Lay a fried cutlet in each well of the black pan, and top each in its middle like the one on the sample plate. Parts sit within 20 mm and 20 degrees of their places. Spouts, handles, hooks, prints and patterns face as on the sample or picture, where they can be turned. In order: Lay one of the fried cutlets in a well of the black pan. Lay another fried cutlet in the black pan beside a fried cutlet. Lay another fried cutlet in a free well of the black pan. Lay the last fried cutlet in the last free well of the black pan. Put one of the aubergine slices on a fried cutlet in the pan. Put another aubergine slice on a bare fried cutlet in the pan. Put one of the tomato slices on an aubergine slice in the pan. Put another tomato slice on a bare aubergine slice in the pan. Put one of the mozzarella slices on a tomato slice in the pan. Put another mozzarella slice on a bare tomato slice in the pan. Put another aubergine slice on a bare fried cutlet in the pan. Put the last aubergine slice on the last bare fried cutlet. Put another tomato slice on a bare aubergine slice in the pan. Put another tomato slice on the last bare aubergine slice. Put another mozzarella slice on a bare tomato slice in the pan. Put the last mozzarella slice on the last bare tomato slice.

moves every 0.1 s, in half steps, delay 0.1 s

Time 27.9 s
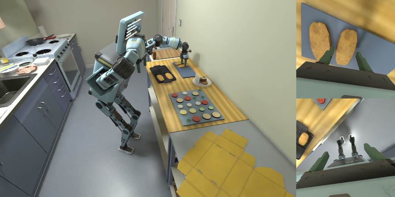C538 R480629511500600500466500406110e460590437 L590695652500600500531500405067e516622651

L500526500
L500518500
hold
hold
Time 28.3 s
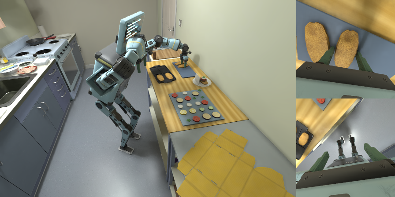C538 R480629511500600500466500406110e460590437 L591699652500600500531500405067e516624651

L498500499502500501497
L500500500502500501496
hold
L500500500500500500497
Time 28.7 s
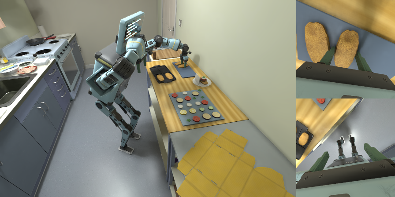C538 R480629511500600500466500406110e460590437 L591699652500600501531501405063e517623651

hold
hold
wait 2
L498478499
L492460498500506500500
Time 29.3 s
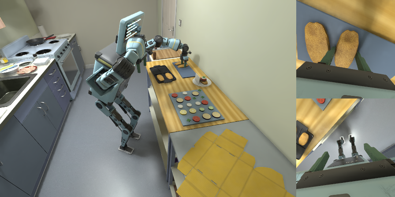C538 R480629511500600500466500406110e460590437 L590698652500600501531501405061e516623651

L470460493500518500500
L447470490500530500500
L437482487500536500500
L435490486500538500500
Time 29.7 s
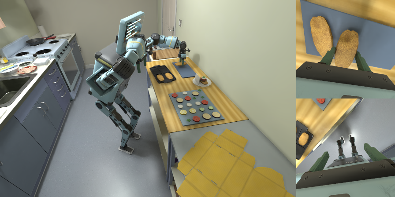C538 R480629511500600500466500406110e460590437 L581691650500600501511501401061e506620661

L432496487500538500500
L431496486499536502500
L433498485499536502500
L433500485500538500500
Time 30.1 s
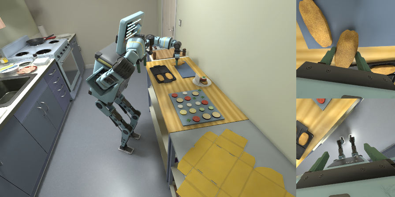C538 R480629511500600500466500406110e460590437 L566690647500600500483500401061e494628672

L432500487500538500500
L432500487500536500500
L432500487499536502500e457582513
L432500487501536503500e460570506
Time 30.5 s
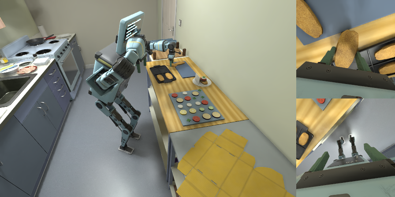C538 R480629511500600500466500406110e460590437 L552690643501600500456500410061e483648677

L432500487501536503500e459558505
L433498485500538500500e459536505
L432502487501538503500e454520510
L432500487499536502500e455512508
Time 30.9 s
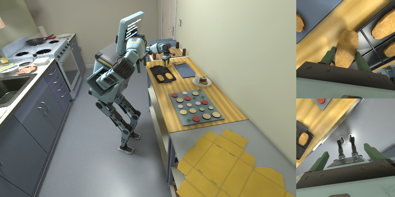C538 R480629511500600500466500406110e460590437 L537690640501600501432501426061e473658678

L433500485499536502500e455508508
L433502485500536500500e453502507
L433504485500538500500e448496509
L433508485499538502500e449492507
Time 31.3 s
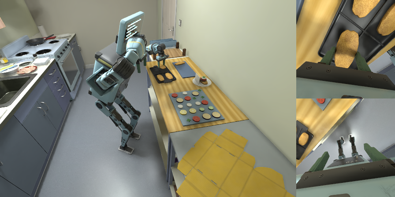C538 R480629511500600500466500406110e460590437 L522691637501600500414501448061e462659680

L436514484499536502500e446488508
L443518488500532500500e447482506
L462522491500524500500
L482524495499514502500
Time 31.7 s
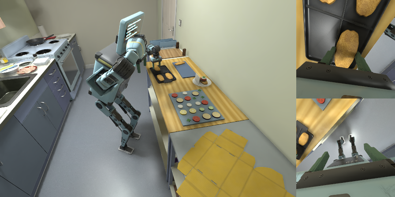C538 R480629511500600500466500406110e460590437 L510695634501600500405501470061e451656681

L494516499
hold
hold
hold
L496504503500502500500
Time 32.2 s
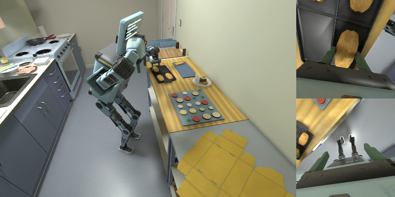C538 R480629511500600500466500406110e460590437 L509697634500600500404500472061e450657681

L492508502
L494514503
L497518501
L500514500
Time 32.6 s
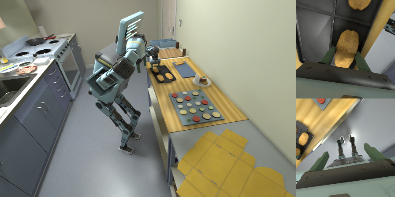C538 R480629511500600500466500406110e460590437 L508699635500600500404500473061e448657681

L500508500
L500504500
hold
hold
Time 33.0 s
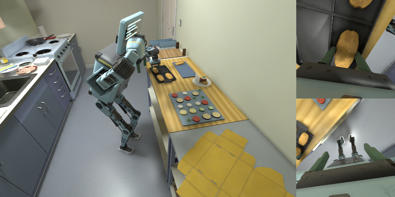C538 R480629511500600500466500406110e460590437 L508701635500600500404500473061e447658681

L500500500501502498506
hold
L500498500500500500500
hold
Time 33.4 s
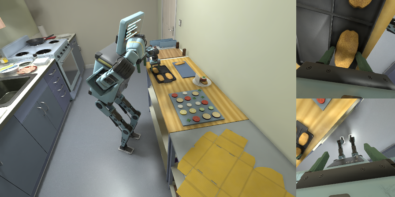C538 R480629511500600500466500406110e460590437 L508701635500600500403500474067e447658681

hold
L500498500
L500494500
L500478500500498500500
L504464502500494500500
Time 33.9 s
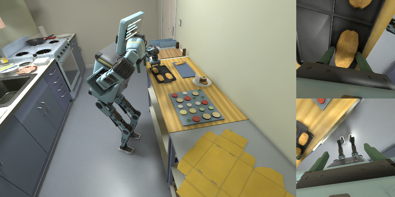C538 R480629511500600500466500406110e460590437 L508700635500600500404500473067e448658681

L520460509500482500500e524470506
L539466516500470500500e535462507
L551478523500466500500
L556486527500464500500
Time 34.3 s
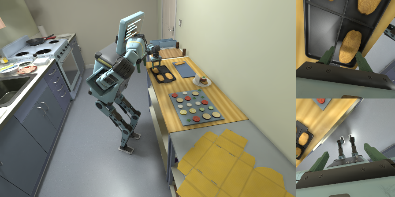C538 R480629511500600500466500406110e460590437 L514692637500600500409500458067e454652682

L556492527500462500500
L557496526500462500500
L558498527500464500500
L558498527500464500500
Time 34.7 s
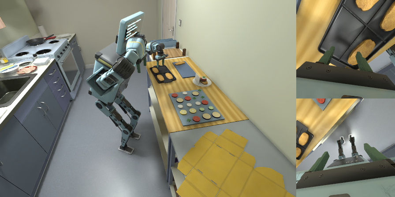C538 R480629511500600500466500406110e460590437 L527690643500600500425500434067e463649682

L558500527501464498500
L558500527501464498500
L558500527500464500500
L558498527500464500500
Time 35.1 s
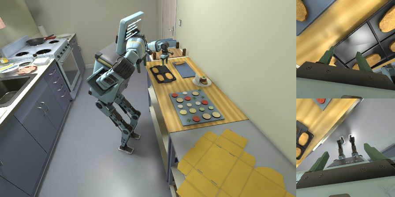C538 R480629511500600500466500406110e460590437 L539690649500600500446500416067e471646681

L558500527500462500500
L558500527501462498500
L558500527501464498500
L556500527500464500500
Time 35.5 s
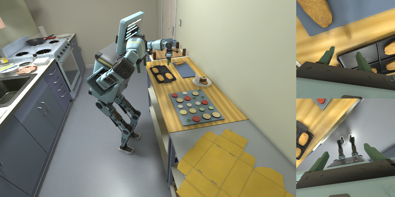C538 R480629511500600500466500406110e460590437 L552690655500600500471500404067e480641678

L558500527500464500500
L558500527500464500500
L558500527501464498500
L557502526501464498500
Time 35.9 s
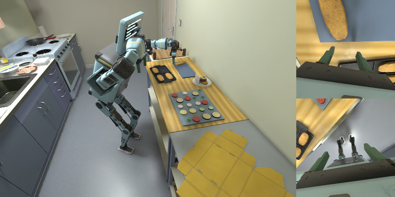C538 R480629511500600500466500406110e460590437 L565690661500600500499499400067e491636674

L557502526500464500500
L558504527500464500500
L557508526503464499500
L553514524503466499500
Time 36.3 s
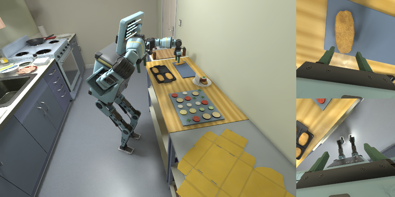C538 R480629511500600500466500406110e460590437 L578691667500600500527500404067e502632666

L538518518500476500500
L519518510500486500500
L507512504501494498500
L502504501
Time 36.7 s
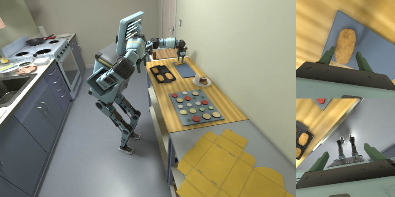C538 R480629511500600500466500406110e460590437 L585694670500600500542501409067e509632661

hold
hold
L497504501500500500505
L493510501
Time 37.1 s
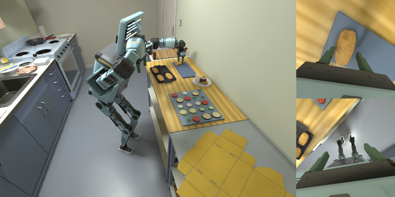C538 R480629511500600500466500406110e460590437 L584695670500600501542500409072e508632661

L495520502
L497526501
L500518500
hold
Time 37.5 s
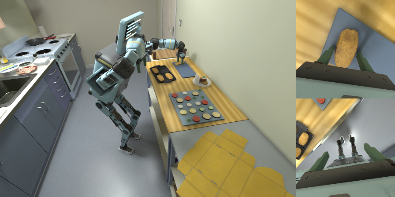C538 R480629511500600500466500406110e460590437 L584699671500600501542500409072e508633662

hold
hold
L500500500500498500497
L500500500500498500496
hold
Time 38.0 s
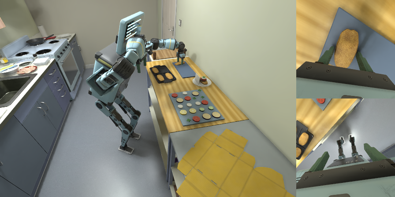C538 R480629511500600500466500406110e460590437 L584699671500600501543500410068e508633662

L500500500500500500497
hold
L500500500500500500497
hold
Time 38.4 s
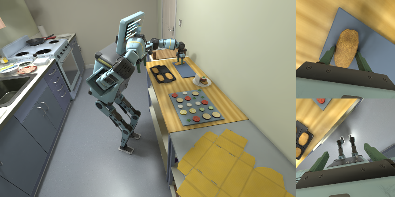C538 R480629511500600500466500406110e460590437 L584699671500600501543500410062e508633662

L500500500500500500497
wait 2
L498480499
L495464497498496499500
L480466487498484499500
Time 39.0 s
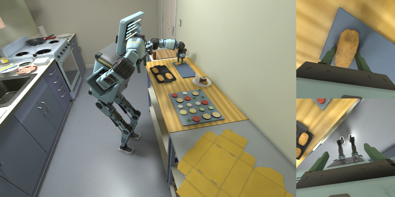C538 R480629511500600500466500406110e460590437 L584696671500600500543500410061e507632663

L463476480499472502500
L456486477499466502500
L455492474500464500500
L453496473500464500500
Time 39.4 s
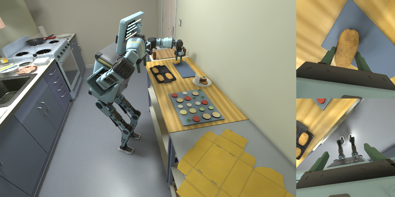C538 R480629511500600500466500406110e460590437 L576692666500600500561500421061e497633670

L453496473500464500500
L452498475499464502500
L454498476499464502500
L455500474499464502500
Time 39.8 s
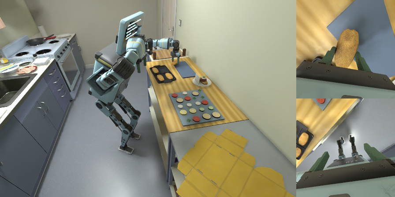C538 R480629511500600500466500406110e460590437 L565691660500600500580500441061e488637675

L455498474500464500500
L453498473499464502500
L453500473499464502500
L455500474500466500500e471512512
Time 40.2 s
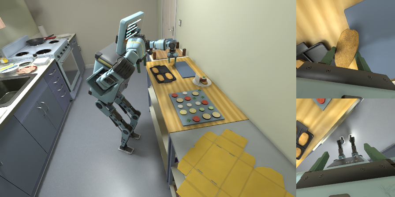C538 R480629511500600500466500406110e460590437 L555691654500600500594500465061e481642678

L454500476500466500500e470512509
L452502475499464502500e470512509
L453502473499464502500
L453504473499464502500
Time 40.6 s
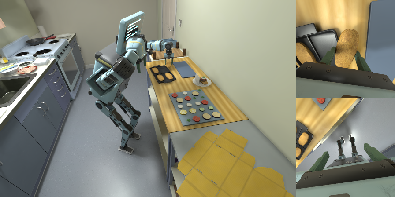C538 R480630511500600500466500406110e460590437 L545692649500600500600500491061e474645680

L455504474500464500500
L455508474500464500500
L459514476499468502500
L472518485499476502500
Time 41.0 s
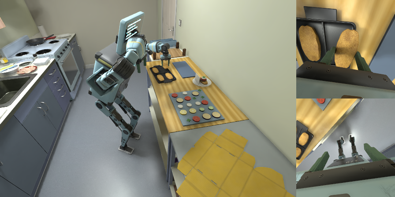C538 R480629511500600500466500406110e460590437 L535693643500600500598500518061e468648681

L486520492500486500500
L495514497500494500500
L498504499
hold
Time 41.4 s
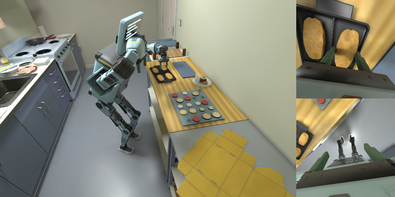C538 R480629511500600500466500406110e460590437 L532697641500600500596500527061e467649681

hold
L499502497500498500500
L497508496
L499514497500498500500
L500518500
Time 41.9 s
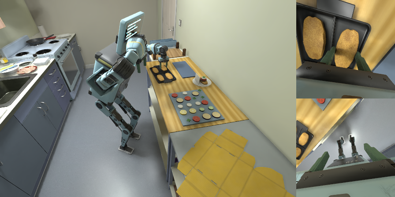C538 R480629511500600500466500406110e460590437 L532698641500600500596500528061e467649681

L500516500
L500510500
hold
hold
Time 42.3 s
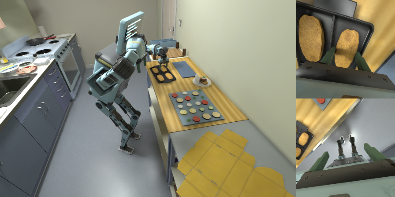C538 R480629511500600500466500406110e460590437 L532701641500600500596500529061e466649681

hold
L500500500500500500507
L500498500
hold
hold
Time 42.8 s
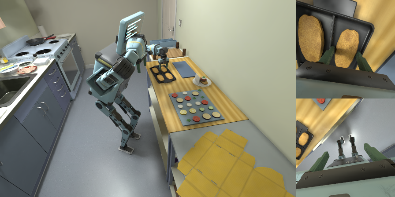C538 R480629511500600500466500406110e460590437 L532701641500600500596500529068e466649681

hold
L500498500
L500490500
L500478500
L500458500
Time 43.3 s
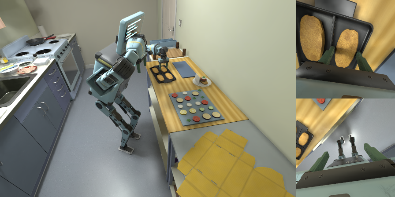C538 R480629511500600500466500406110e460590437 L532698641500600500596500529068e467649681

L500438500
L500428500
L500430500
L500440500
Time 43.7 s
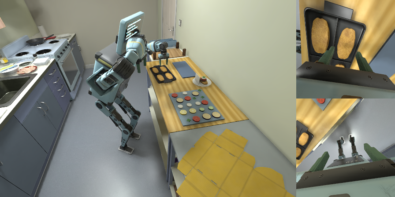C538 R480629511500600500466500406110e460590437 L532685641500600500596500529068e468649681

L500452500
L500470500
L500488500
hold
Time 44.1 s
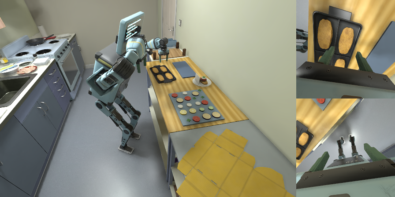C538 R480629511500600500466500406110e460590437 L532676641500600500596500529068e471647681

hold
B501499500
B503496500
B507491500
B510485499
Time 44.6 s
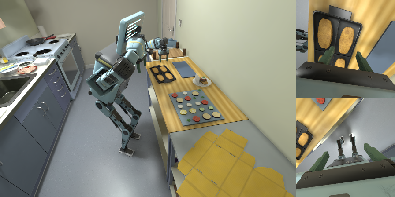C538 R480629509500600500466500406110e461590435 L533677639500600499596500529068e472647678

B514480499
B517477499
B519473500
B521470500
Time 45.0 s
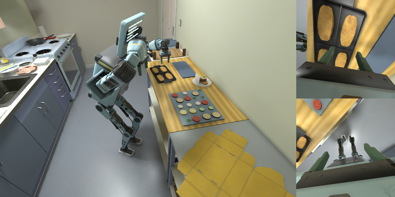C538 R484629497500600500466500406110e464590423 L536677626500600500596500528068e475647666

B523467499
B525466499
B526464499
B527463499
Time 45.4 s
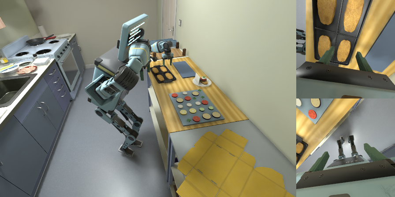C538 R488629479500600500466500406110e468590405 L541677608500600500596500528068e480647648

B526463499
B525464499
B525466499
B524468499
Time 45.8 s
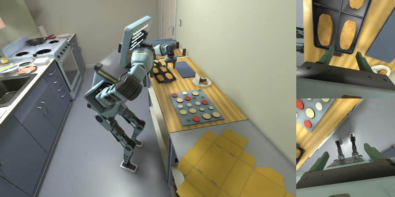C538 R493629459500600500465500406110e473590386 L546676589500600500596500528068e486647629

B521470499
B519473499
B516477499
B513482500
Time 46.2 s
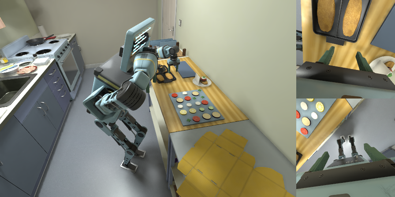C538 R497629445500600500465500406110e476590372 L550676574500600500596500528068e490647615

B510486500
B507491500
B503496500
hold
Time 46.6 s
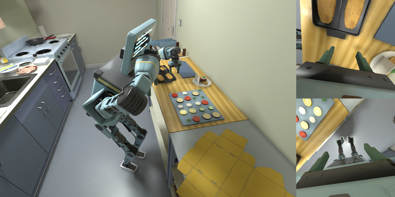C538 R498630439500600500465500406110e478590366 L552676569500600500596500528068e492647610

hold
hold
hold
R497504476 L501500498500500500507
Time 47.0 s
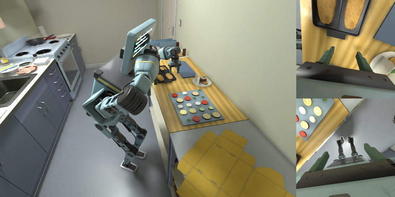C538 R498629440500600500465500406110e478590367 L552676569500600500596500528068e491647610

R492506451 L501500498
R488510424 L511504483500502500500
R486514402 L523508465500504500500
R485514392 L538514445500508500500
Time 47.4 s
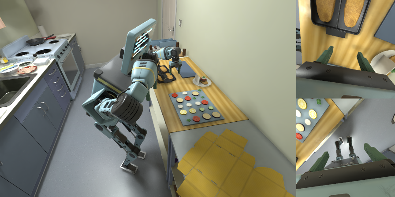C538 R496631425500600500465500406110e470596354 L554677566500600499596500526075e495645609

R486514390e430546427 L551520430500510500500
R486514390e424546435 L557522422500510500500
R483516391e422548443 L558522420500510500500
R483516391e423550450 L558522417500512500500
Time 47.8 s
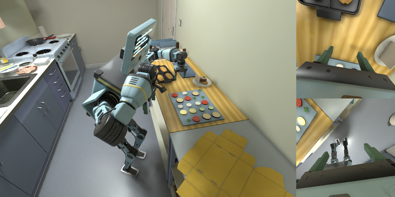C538 R493635400500600501465501406110e453607339 L566682549500600500598500519075e511635602

R486514390e422548459 L558522417500512500500
R486514390 L559524418498510499500
R485514392 L558524420498510499500
R484514394e430536483 L557524422498512499500
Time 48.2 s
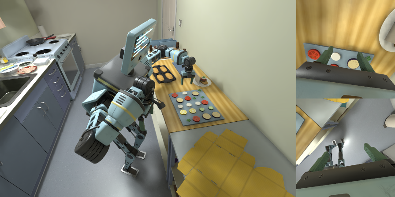C538 R489638376500600501465501406110e436618331 L579687531499600500599501510075e529626589

R486514395e426520490 L554526424500512500500e564494427
R486512398e431510497 L546526434501508498500e553502438
R488512408e444508499 L536528449499506497500e536502449
R489510426e461504502 L523524469498506499500
